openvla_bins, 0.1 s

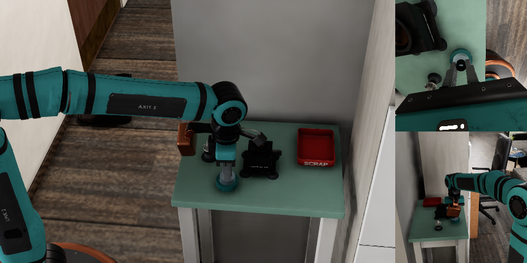R 76 103 1407, 5 75 66, -9 66 -74, 21. Camera 1065, -6 -75 -66

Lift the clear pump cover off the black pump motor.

128 128 128 128 128 128 0
